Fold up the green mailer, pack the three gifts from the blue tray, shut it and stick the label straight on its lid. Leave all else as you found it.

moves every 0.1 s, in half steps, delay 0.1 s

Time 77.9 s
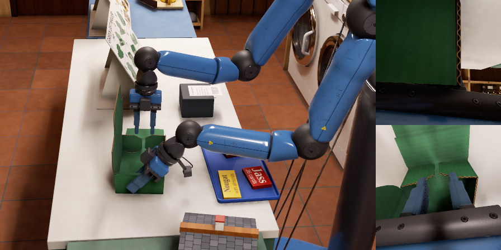C531 R478735637499598483600501503036e553692667 L470748582432573493501492400015e589702576

R520494522464500497500 L497522497495498504504
R503500507487500499500
hold
hold
L497528497497498503507
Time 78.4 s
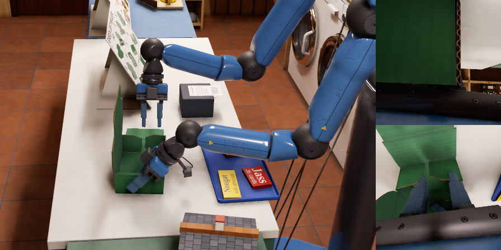C531 R482733641501593463600500503036e558695675 L470748582432573493501492400015e588702576

L497532497
R496504500 L497536497
L497540497
L497542497
L497540497495496504507
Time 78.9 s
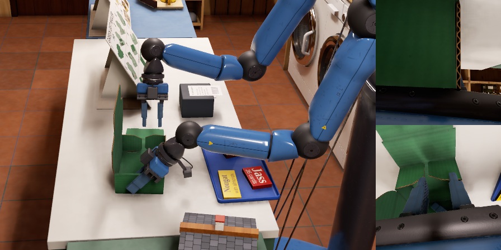C531 R482733641501593463600500503036e558695675 L470748582432573493501492400016e588702576

hold
L497540497
L497540497497496503500
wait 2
R487504522516526498516 L497536497495496504514
R482504548532554494500 L497532497
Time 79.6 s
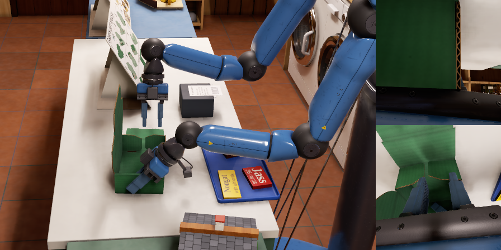C531 R482733642500593464600500500036e558695675 L470749582432573493501492400016e588702576

R481506555532566494500 L497526497
R482510557526568496500 L497522497
R482516559516570496500
R482520559508572499500
R484524558504574500500 L496522500
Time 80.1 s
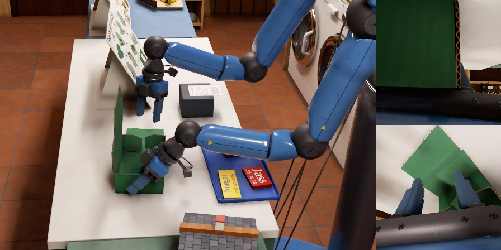C531 R478736659489599492575502434052e560696675 L470749581432573492501490400030e588702576

R484528558502574499500
R484532558500572500500 L496522500500498504500
R485540560498572501500
R489554558496566500500
R492562550493554498500
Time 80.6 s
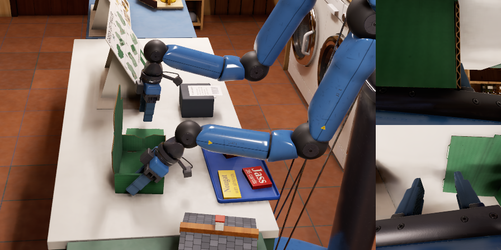C531 R475744674486599499521502402052e561697678 L470749582432573492501491400030e588702576

R495542530494530500500
R495514509498510501500
hold
hold
hold
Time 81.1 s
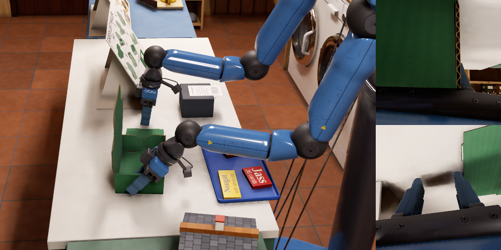C531 R475751680486599499501499400052e562697681 L470749582432573492501490400030e588702576

hold
R496514495
R498520490
R499514487
R497504486
R495494487
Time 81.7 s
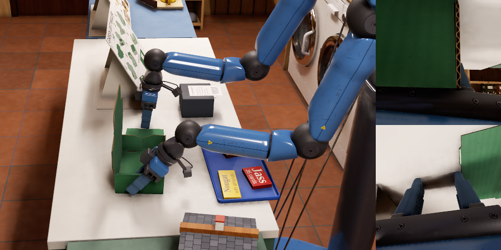C531 R475753678486599499501499400053e562697680 L470749582432573492502490400030e588702576

R496480489
R496470484 L496522500
R496466480
R496466474
R496468469
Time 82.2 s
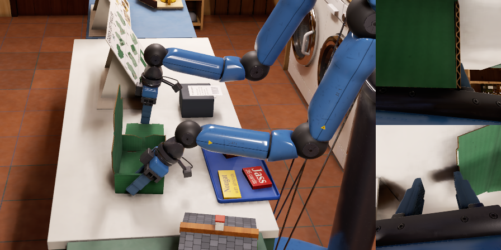C531 R475746676486599500501500400051e562697679 L470749582432573492501490400030e588702576

R495474465
R496482469
R495496504
R495516541
R495554547500500500500
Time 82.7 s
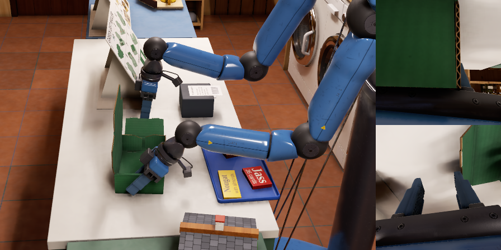C531 R475740672486599499501499400052e561697678 L470749582432573492501491400030e588702576

R494582535502500499500
R497560519
R498522505
hold
hold
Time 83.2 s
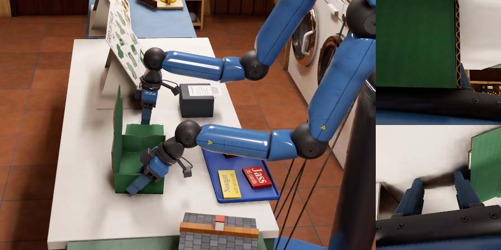C531 R475752680487599500501500400052e562697680 L470749582432573492502490400030e588702576

hold
hold
R496500489
R496494478
R496478474
R495464472
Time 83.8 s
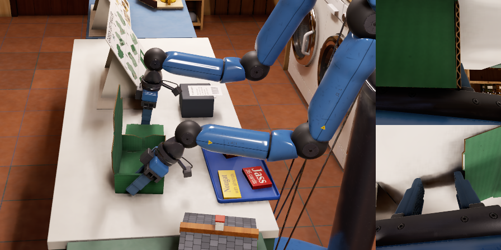C531 R475751677486599500501500400052e562697680 L470749582432573492502490400030e588702576

R496462463
R497466454
R496476446
R497486443498500501500
R498486445487500505500
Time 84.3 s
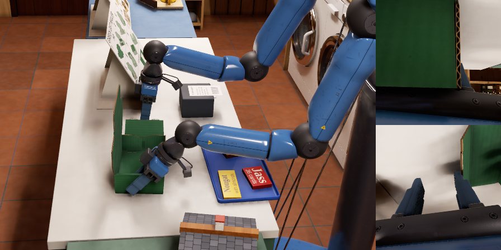C531 R475740665486599500501500400052e561697675 L470749582432573492502490400030e588702576

R498480447473500508500
R499480444467500509500
R500486440464502508500
R498492436464502508500
R498498434466502507500
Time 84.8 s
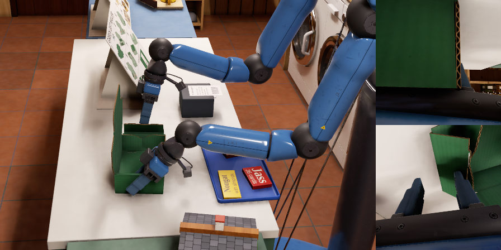C531 R476735652478595477501477403052e565698676 L470749582432573492502490400030e588702576

R497506437472502505500
R496514441478500500500
R496518448491498499500
R498520456502500499500
R496522474511500500500
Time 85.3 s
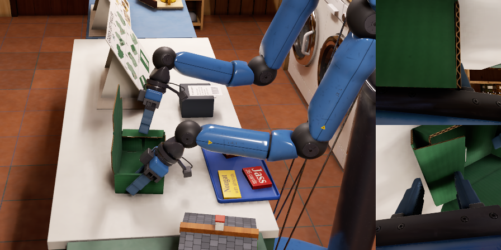C531 R476736635475587457501456410052e567699675 L470749582432573492502490400030e588702576

R496522489513500501500
R490522496517504510500
R484522498521508520500
R480518499519508527500
R478514500514508529500
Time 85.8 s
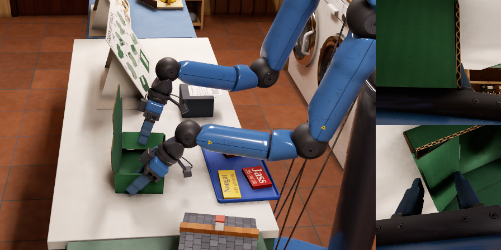C531 R475741631466589471501469405053e570700672 L470749582432573492502490400030e588702576

R478510500507508529500
R479506502504508531500
R479502502501508530500
R479502502500508526500
R483504500500504515500
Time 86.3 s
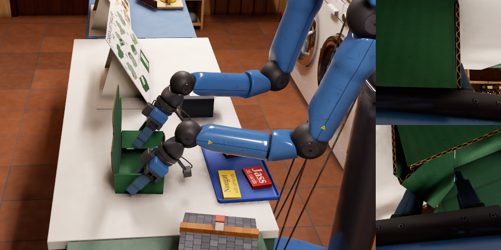C531 R470742631438576481501476403054e580703673 L470749582432573492502490400030e588702576

hold
hold
hold
R493512509513498499490
R493520516528496500490
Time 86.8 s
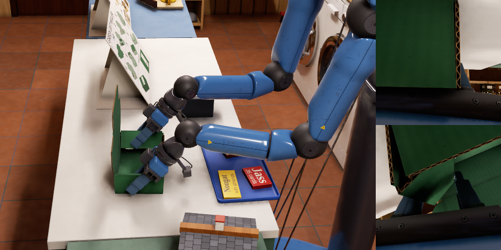C531 R469742631435573481501476403053e580703673 L469749582432573491502490401030e588702576

R494526522534498499460
R495530526533502498460
R497530525523502497460
R497530525514504497490
R497530525510504494490
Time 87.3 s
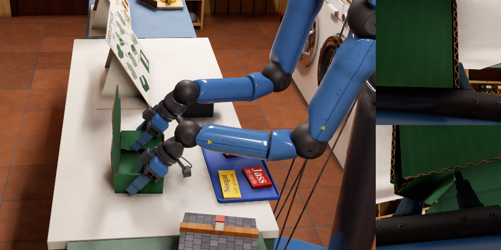C531 R468743631433574493505495400051e579702671 L469748581432573491503490401030e587702577

R494520517509502494490
R493502503504500499479
hold
hold
R496502501
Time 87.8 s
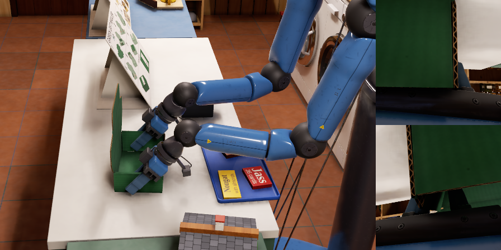C531 R469747635435576497504499400026e579702671 L469749582433573491502490401030e587702577

R497504497 L496502501500500500500
hold
hold
R502500499500500500490
R502500499
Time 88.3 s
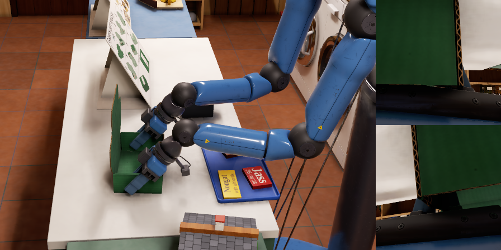C531 R468747635435576497503499400015e579702671 L469748582433574491502490401030e587702577

L502504499
hold
R501498497503500501495
R503496497504500500500
R505496496503500501495
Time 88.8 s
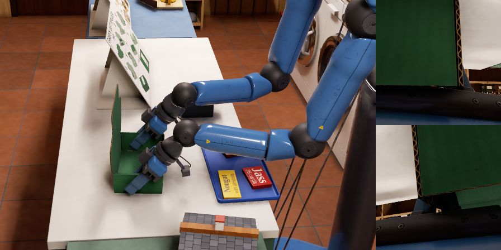C531 R468747635434575498503500400014e579702671 L469748582433574491502490401030e587702577

hold
R501500497500498500500
hold
hold
hold
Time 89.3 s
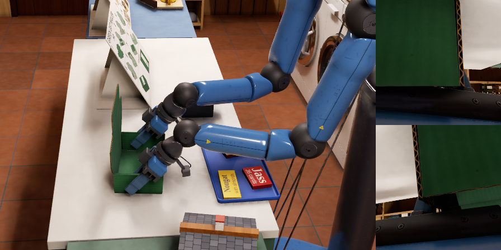C531 R468746635434575499502501400014e579702671 L469748582433574491502490401030e587702577

hold
hold
hold
R500504500505502502507
R498506505511502506500
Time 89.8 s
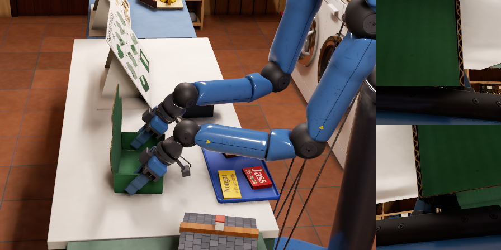C531 R468746635434575500502501400013e579702671 L469748582433574491502490401030e587702577

R498506505514500507500
R497506503514500507500
R496512501510502504500
R498518501506502504507
R500524500
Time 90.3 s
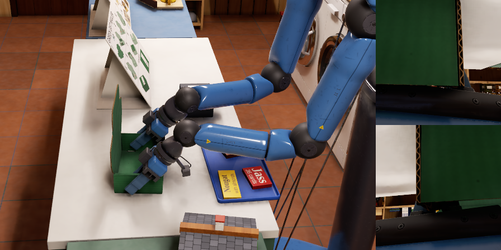C531 R468747636431572505502509400015e579702670 L469748582433573491502490401030e587702577

R501532502
R501536502
R501538502
R501538502
R500538500
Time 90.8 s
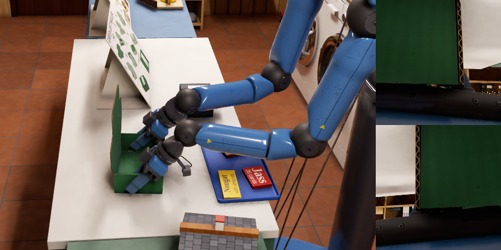C531 R468748636431572506501509400016e578702670 L469748582432573491502490401030e587702577

hold
hold
R498534501503500503507
hold
hold
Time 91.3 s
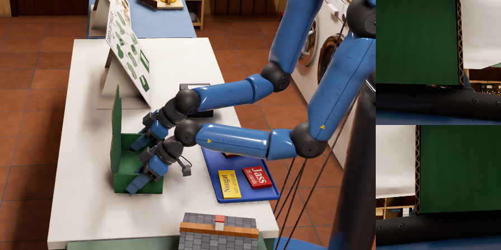C531 R468748636431573505501508400015e578702670 L469748582432573491502490401030e587702577

hold
hold
R498532501504500505514
hold
hold
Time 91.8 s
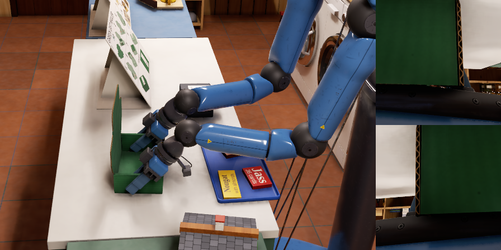C531 R468749636432573505502509400029e578702670 L469748582432573491503490401030e587702577

hold
hold
hold
R498530501505504507500
hold
R498524501
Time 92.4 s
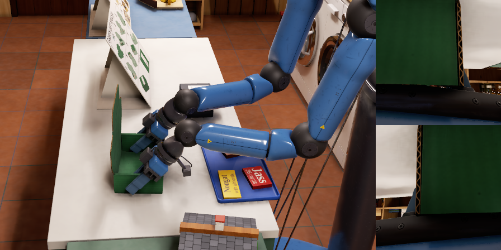C531 R468749636433574506503510401030e578702670 L469748582432573491502490401030e587702577

R498514501
R498510501
R498510501
hold
hold
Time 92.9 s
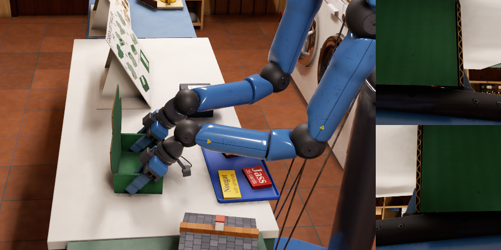C531 R468748636432573506502511401030e578702670 L469748582433573491502490401030e588702577

hold
R503480497494502500500 L494474502507502497540
R510446494486502497500 L496442506513504495540
R517426495487504488500 L509428505513502489540
R529428503491502478500 L523430504510500481540
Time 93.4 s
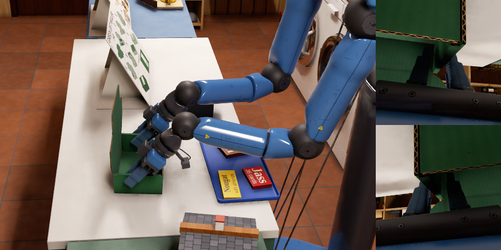C531 R470741635434575502501504400030e579702670 L469740582435576496501496400030e587702576

R534444527494500479500 L530430510504504483540
R538462552497500482500 L538436519503508490540
R538472563500500483500 L557462540502518495536
R538472564502500484500 L574488557500528496500
R542472567502502484500 L581498565501534497500
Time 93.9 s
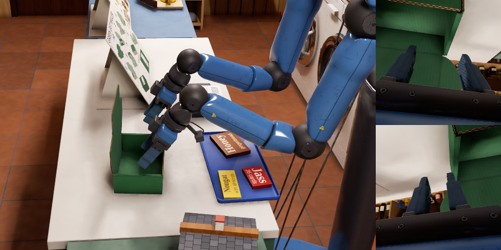C531 R481727648450587500501501400030e581703674 L483726591444583507488500401087e591703576

R541472566500502483500 L581500569501538497500
R539472566500500483500 L580502572501542497500
R535476561502500484500 L577502575501546497500
R522486539 L578504577501546497500
R507496512500500496500 L577506575501546497500
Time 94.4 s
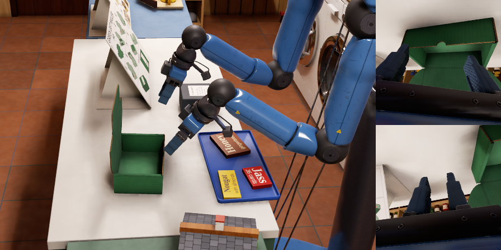C531 R490720663461592500501501400030e582703677 L503725608452584526454501411094e603705575

L579508574499548498500
L579510574499548498500
L579510574501544497500
L578510572501542497500
L578510572502540499500
